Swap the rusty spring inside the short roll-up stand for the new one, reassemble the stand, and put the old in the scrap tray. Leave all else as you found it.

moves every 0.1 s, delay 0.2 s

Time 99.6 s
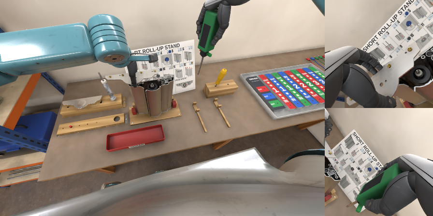C557 R538549349499600500447499585036t514520624i523570625m506571625e611534302 L471580337501600502521502402062t515491625i524415626m506415625e410534285

L453501488t501489499m500505499e460501468
L454506489500499500500t500492500i500504501m500503500e464504467
L455510490t500494500i500504500e468506466
L460517491500500500500e474509468
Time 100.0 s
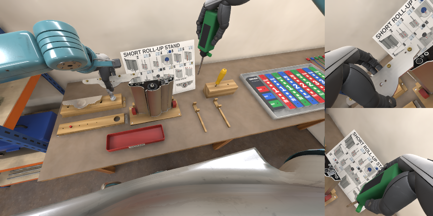C557 R538549349499600500447499585036t514520624i523570625m506571625e611533302 L450580332502600503521502402061t515491624i523415625m506415625e391534273

L466524493t501490499i500505499m500505499e478512471
L473533495t501486499i500507499m500506499e486516478
L480540496t501488499i500506500e491517484
L488545497t500490500i499505500m500504499e496519490
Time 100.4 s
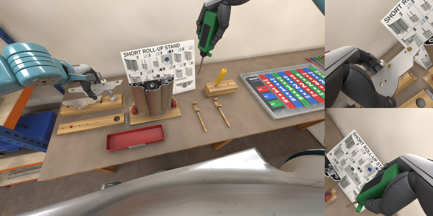C557 R538549349499600500447499585036t514520624i523570625m506571625e611533302 L434589328502600503521502402061t515491624i524415625m506415625e380538259

L494550498t500493500i499504500m500503499e501523496
L498551499t500495500i500503500m500502500e504524500
L502551500i500503500e506525502
L503548500t501493500m500503500e508524503
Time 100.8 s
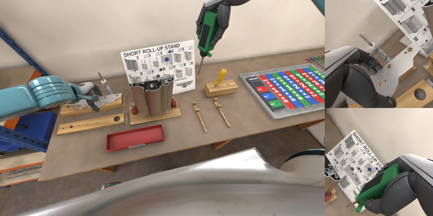C557 R538549349499600500447499585036t514520624i523570625m506571625e611534302 L429610327502600502521502402062t515492624i524415625m507415625e378547254

L503545500t501491500i499504500m500504500e509523503
L504540500e509520503
L503536500e509518503
L502530500m500504499e508515503
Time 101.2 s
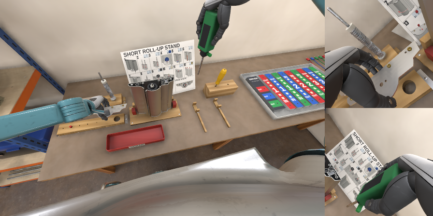C557 R538549349499600500447499585036t514520624i523570625m506571625e611534302 L430630327502600502521502402062t515491624i524415625m507414626e381557256

L501525500e506513501
L501519500i500505500e505510501
L501516500t500491500e505508501
L501511500e504506500
